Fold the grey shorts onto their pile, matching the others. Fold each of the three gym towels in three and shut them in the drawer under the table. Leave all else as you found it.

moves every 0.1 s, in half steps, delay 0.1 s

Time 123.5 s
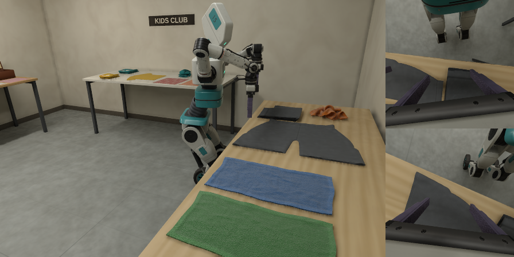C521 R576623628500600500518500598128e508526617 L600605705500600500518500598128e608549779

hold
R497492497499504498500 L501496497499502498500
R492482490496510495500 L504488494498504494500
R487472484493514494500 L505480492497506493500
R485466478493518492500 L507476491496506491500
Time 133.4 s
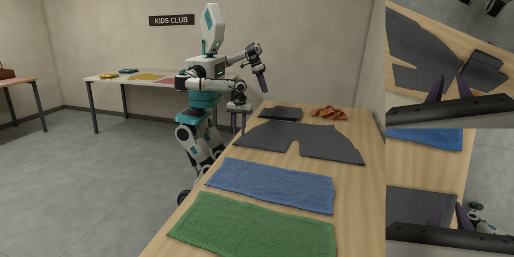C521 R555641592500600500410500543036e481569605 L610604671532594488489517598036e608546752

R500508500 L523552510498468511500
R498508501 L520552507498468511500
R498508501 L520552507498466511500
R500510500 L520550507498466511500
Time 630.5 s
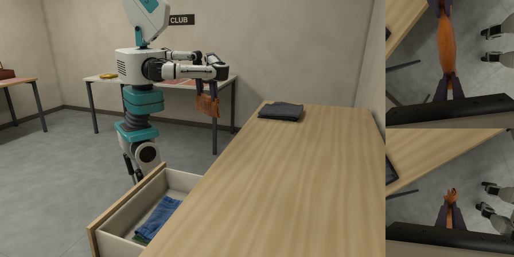C521 R525613671509599505415511448012e529554591 L503613709509599506416511447012e442549751

B470498566
B473498561
B475498555
R502500499 L502502499 B478499549
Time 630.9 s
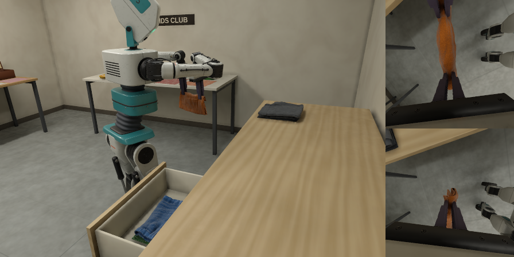C521 R502613687508599507429511431012e522554612 L472613719508599508430511430012e399549745

B481500542
B484500536
R502500499 L502500499 B487500528
B491500520
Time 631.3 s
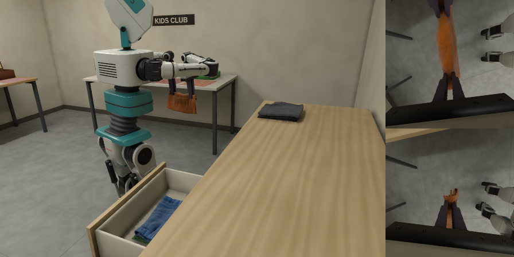C521 R489613693507599508437511423012e517554620 L456613721507599508438511422012e380549739

B494500513
R502500499 L503500501500500500500
B494500501
B484500499
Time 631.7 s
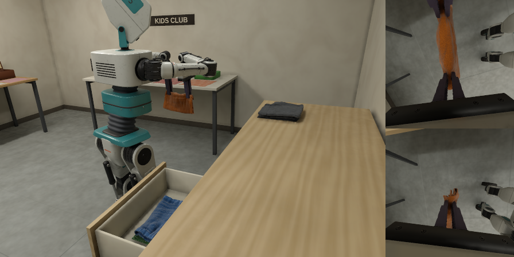C521 R486613693507599508439511422012e516554622 L452613721506599509439511421012e376549737

R499500498500500500500 B472500500
B462500500
B453500500
B445500500
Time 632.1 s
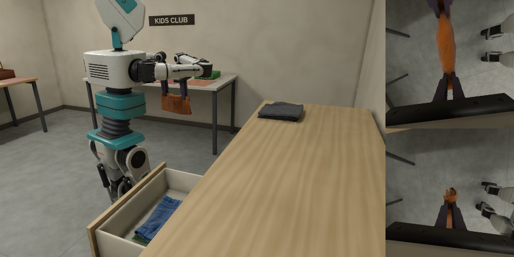C521 R477613681507599508438510422012e506554609 L443613709506599508439511421012e366549725

B439500500
B436500500
B434500500
B435500500
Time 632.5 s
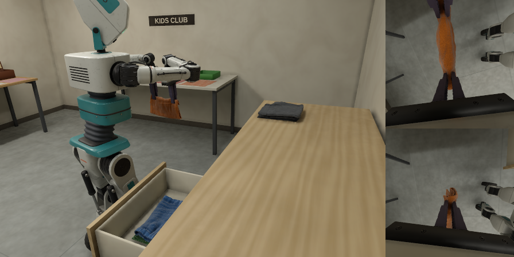C521 R459613659507599508438511422012e488554588 L425613688506599509439511421012e349549703

B438500500
B442500500
B448500500
B456500500
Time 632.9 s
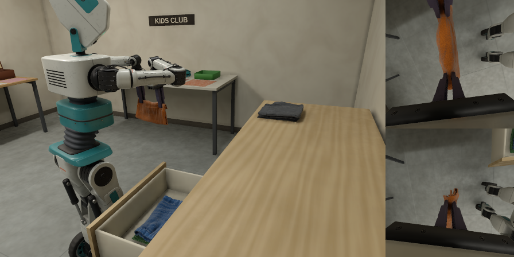C521 R442613639507599508438511422012e472554568 L408613667507599509439511421012e332549683

B466500500
B477500500
B488500500
B497500498
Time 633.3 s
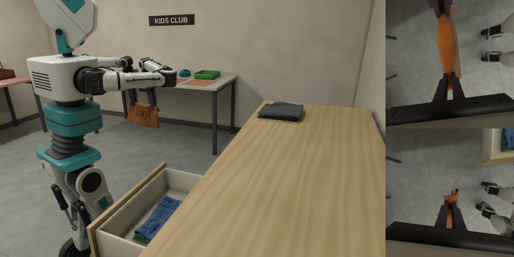C521 R435613631507599508438511422012e465554560 L401613659507599509439511421012e326549676

B501500493
B501500486
B500500478
B499500470
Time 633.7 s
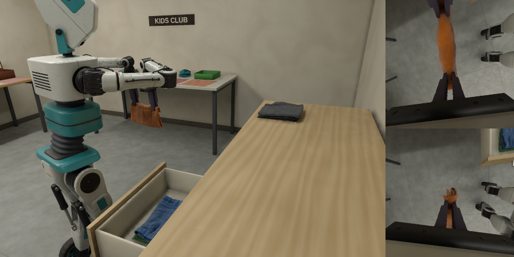C521 R438613628507599508436510424012e465554557 L405613658507599508437511423012e328549675

L501500497 B499500463
R501500497 B499500456
B500500449
R502500499500502500500 L500500500500502500500 B500500444
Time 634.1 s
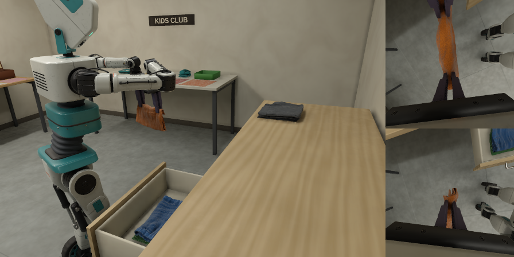C521 R447613614508599507426511433012e464554538 L419613647508599507427511432012e346549676

R502500499 L502500499 B500500439
B500500433
R499498498500500500504 B500500429
B500500425
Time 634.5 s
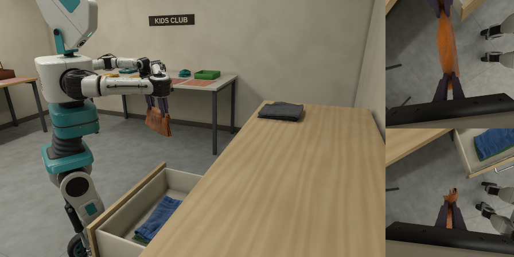C521 R458613591509599505414511450012e459554513 L436613630509599505415510449012e371549672

R500500500500502500500 B500500422
B500500420
B500500419
B500500417
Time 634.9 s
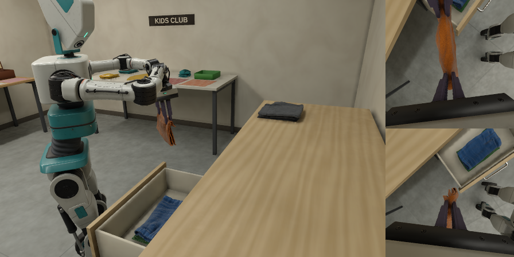C521 R464613562510599503405511472012e446554486 L452613605510599503405510471012e399549662

B500500417
B500500418
B500500419
B500500420
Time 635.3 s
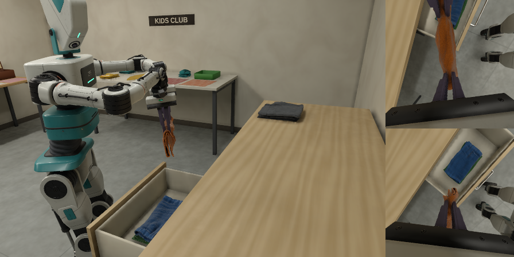C521 R462613531511599500401511497012e426554462 L462613575510599501401510495012e425549644

B500500423
B500500427
B500500431
B500500436
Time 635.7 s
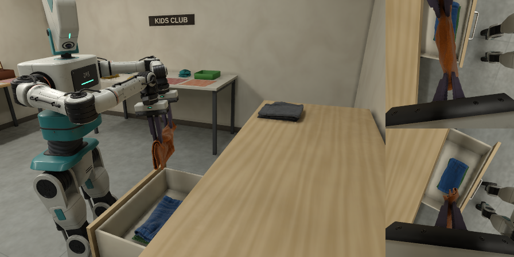C521 R454613505510599498403511519011e404554445 L464613548510599498402510518012e443549623

B500500441
B500500446
B500500452
B500500459
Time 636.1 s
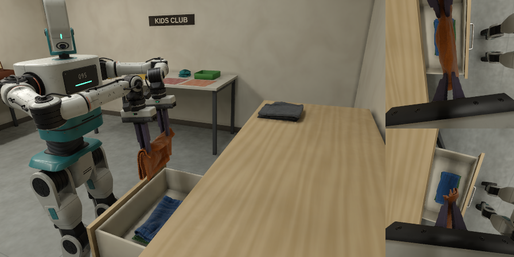C521 R446613488510599496407511534011e389554438 L462613529510599497406510532012e451549609

R501500502 L501500502 B500500466
B500500473
B500500481
B500500489
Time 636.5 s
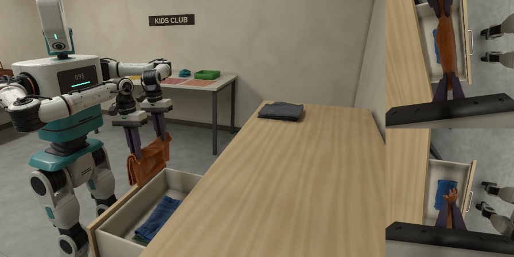C521 R439613478509599495411511543011e375554433 L459613517510599496410511542012e457549595

R501498502 L501500502
hold
R501500502500500500500
hold
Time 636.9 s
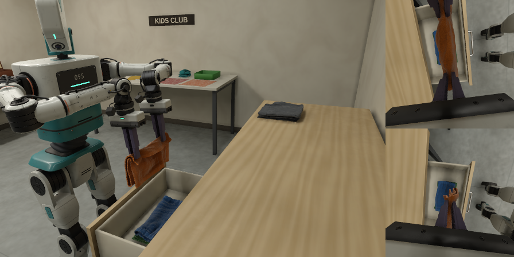C521 R438613478509599495411511544011e374554433 L459613517510599495410511542012e458549595

hold
hold
R495516498501500502500 L495516498
R490532495 L489532498501502502500
R490540495503498501500 L486538497
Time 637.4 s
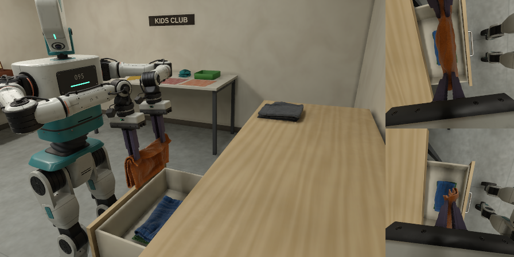C521 R437616477508600495410510543011e374556433 L457616517509600496410510543012e457551594

R490540495503498501500 L486538497501500504500
R488540496501498504500 L486540497
R488542496 L486542497501498502500
R488544496501500502500 L486544497501498502500
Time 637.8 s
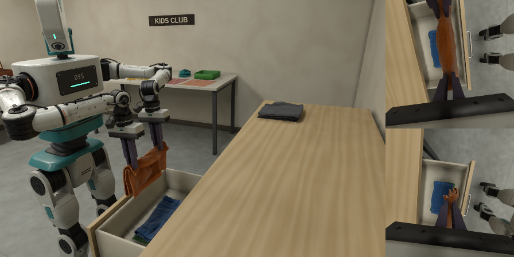C521 R435625477507600497410508542011e371560432 L454625516507600497410508542012e457555593

R490542495501500504500 L486544497501500504500
R490544497501498504500 L490544497501500504500
R490546497 L491546499
R493546498501500502500 L492546501501500502500
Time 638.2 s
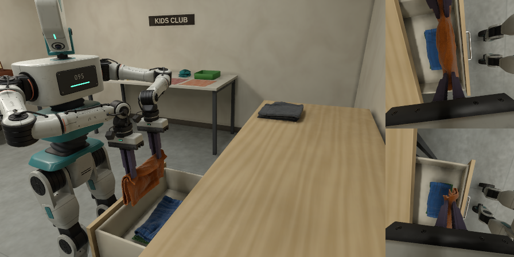C521 R432635476505600498409505541011e370565432 L452635515505600498409505541012e456560591

R493544498501500504500 L492546501501500504500
R494548500 L494548500
R496550501501500502500 L496550501501500504500
R498550501501500504500e503516507 L496550501
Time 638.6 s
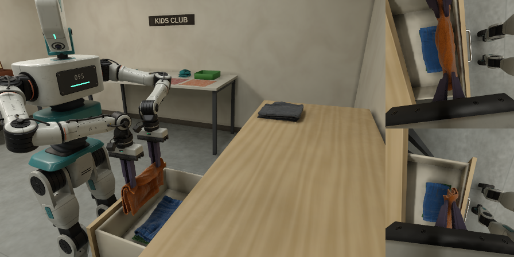C521 R431646476503600498409503541011e369570433 L450646515503600499409503541012e455566590

R498550501 L496550501501500504500
R497550503503500501500 L498550501
R497550503503500501500 L498548501501500502500
R498546501501500502500 L498544501501500502500
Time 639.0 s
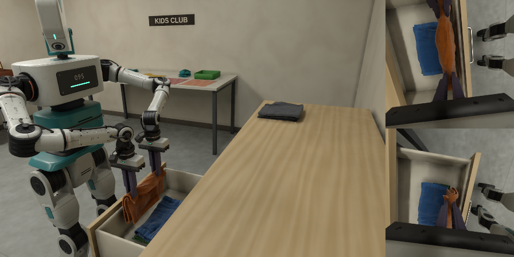C521 R431655476501600500409501541011e369573434 L450655516501600499409501541012e454570589

R500538500 L500540500
R504532499 L504534499
R509528495 L507528497
R514524492 L515522494
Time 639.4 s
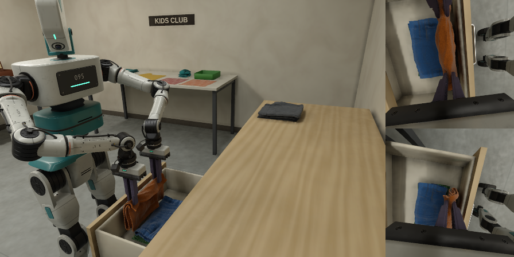C521 R432664476500600500409500541011e370578437 L451664515500600500409500541012e452575587

R520520490 L521520492
R524518489 L524520489
R524520491 L524520489
R524520489 L524518489
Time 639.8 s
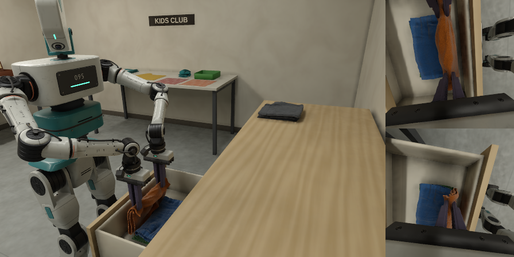C521 R436669473500600500409500541011e372580440 L455669513500600500409500541012e451577584

R525518488 L525518488499500498500
R527518487499500498500 L525518488
R526518490 L526520490499500498500
R525518488499500496500 L525518488
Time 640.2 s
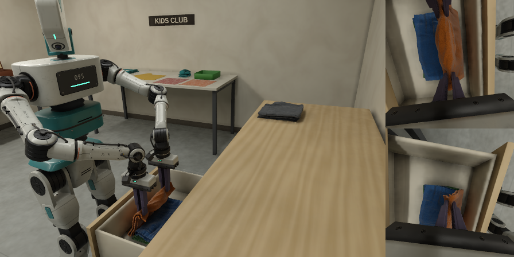C521 R441673471501600500409501541011e375581443 L460673511501600500409501541012e449578581

R525518488 L525518488499500496500
R525518488 L525518488
R525516488499500496500 L524518491499500496500
R524516489 L524516489
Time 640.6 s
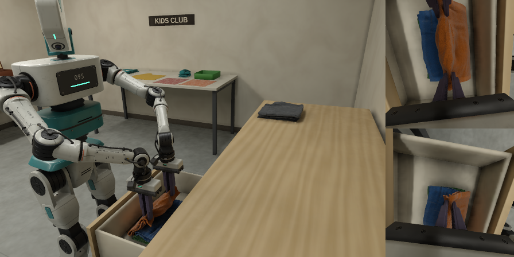C521 R447677469502600499409502541011e378583447 L466677508503600499409503541012e447580577

R524516489497500497500 L524514489499500496500
R524516489497502497500 L524514489499502496500
R522514489499500496500 L522514491499502496500
R520514490499500496500 L520514490497500497500
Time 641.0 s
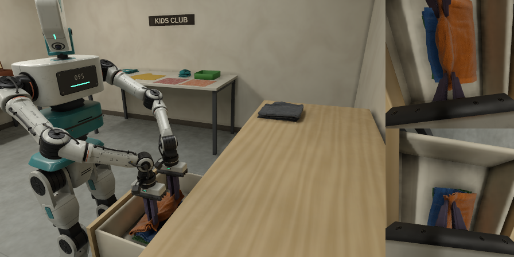C521 R452680466505600498409505541011e381585453 L471680506505600498409505541012e444582571

R520512490 L520514490499500496500
R521512492499500496500 L520512490499500496500
R519512493499500496500 L521512492499500496500
R517512493499500496500 L517512493499500496500
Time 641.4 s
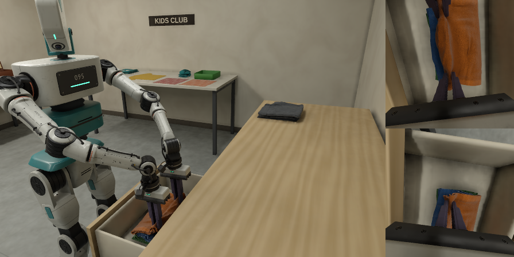C521 R456683464507600497409507541011e384586458 L476683504506600497409507541012e441584567

R514510492497500497500 L514510492499500496500
R509506495497500497504
R504502499499500498500 L504502499
hold
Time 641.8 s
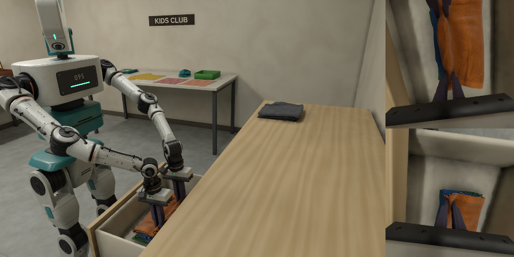C521 R458685463508600496409509541011e385586460 L477685503508600496409509541012e439585564

hold
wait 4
R500500500500500500535 L500500500500500500534
hold
hold
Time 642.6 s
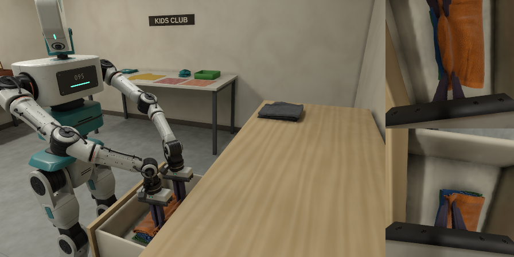C521 R458685463508600496409509541025e385586460 L477685503508600496409508541014e439585564

hold
hold
hold
R502500499 L502500499499500498500
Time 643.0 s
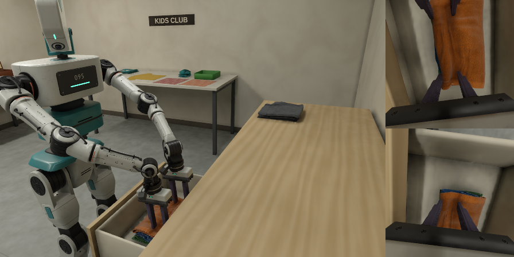C521 R458685463508600496409509541046e385586460 L477685503508600496409509541046e439585564

R504498499499500498500 L504498499
R506496498499500496500 L506496498499500496500
R507498495498500494500 L507496495498500494500
R507498495498500494500 L507498495
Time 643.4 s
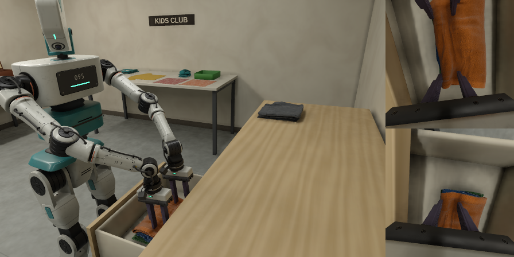C521 R459684463510599496409511541046e384586460 L478684502510599495409511541046e439584565

R507496495499500496500 L507496497499500496500
R507492497499500496500 L507492497499500496500
R506486498499500496500e499488487 L506488498498500494500
R504478499499500496500 L504480499
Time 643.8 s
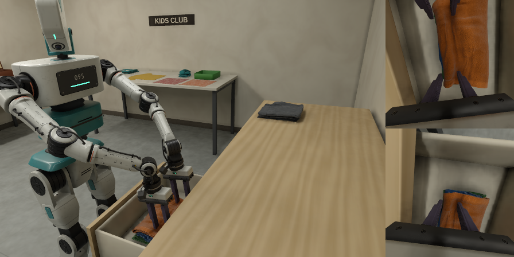C521 R461682462513599494410515541046e384585457 L480682502514599494410515541046e441583567

R500470500 L500470500
R494462502 L494460502
R491454504 L491454505
R487452505 L488452507
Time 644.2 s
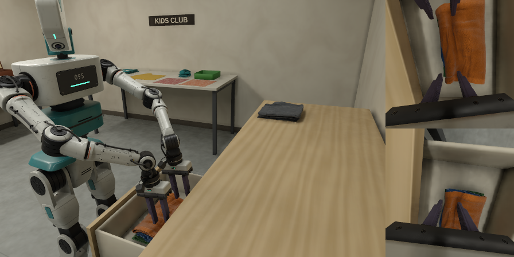C521 R460676462515599494410516540046e382582453 L479676502515599494410516541046e444580570

R483456507 L485456506
R487468505 L487468505
R494486502
hold
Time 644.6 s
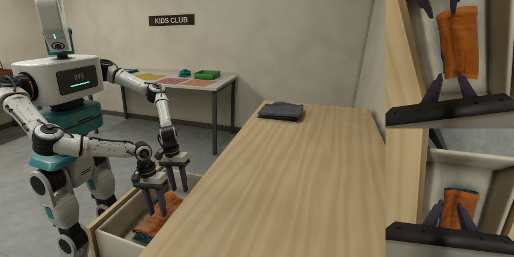C521 R458667463515599494410516540046e379579446 L477667503515599494410516541046e449575576

hold
hold
R497502497504500500524
R493506492510500498500
